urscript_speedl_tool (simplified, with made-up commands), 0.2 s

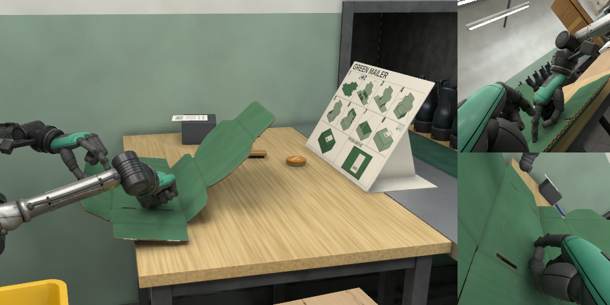R -156 464 1070, 17 94 31, 4 -32 95, 0, tips 32 79 93, 28 113 120, 6 40 64, -10 38 59, -22 38 55. L -295 388 1118, 62 72 -30, -65 69 31, 40, tips 16 -7 124, 15 -80 125, 6 -44 75, -10 -40 66, -21 -39 60. Base. Camera 1211, 0 29 96, 100 0 0

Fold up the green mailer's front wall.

right: speedl(in_tool([0.001, -0.002, 0.004, 0.00, 0.00, 0.00]), a=5)
right: rq_move(255)
right: set_thumb([0.003, -0.003, 0.007])
right: set_index([0.000, -0.005, 0.000])
right: set_middle([0.000, 0.000, 0.000])
right: set_ring([0.000, 0.000, 0.000])
right: set_little([0.000, 0.000, 0.000])
left: speedl(in_tool([-0.057, -0.079, 0.015, -0.10, -0.17, -0.19]), a=5)
left: rq_move(189)
left: set_thumb([-0.002, -0.007, -0.001])
left: set_index([0.000, 0.000, 0.000])
left: set_middle([0.000, 0.000, 0.000])
left: set_ring([0.000, 0.000, 0.000])
left: set_little([0.000, 0.000, 0.000])
set_base([0.000, 0.000, 0.00])
